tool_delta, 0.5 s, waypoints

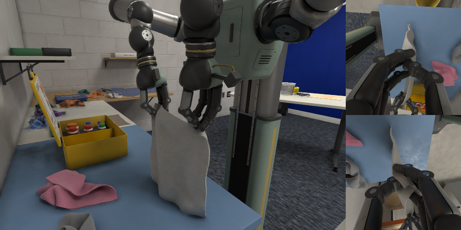R -43 168 589, 23 95 -19, 87 -11 49, 0, tips 0 -6 144, 23 -9 142, 0 9 149, -23 -9 142. L 63 140 433, 5 99 16, -86 13 -50, 0, tips 0 9 145, 23 11 141, 0 -6 148, -23 10 141. Base. Camera 412, 0 28 96, 100 -1 0

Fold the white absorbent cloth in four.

R499516486496514498500t500519489i500500499m500480491r500499499 L502497514502498500500t500480489i500500500m500518493r500501500 B500500500
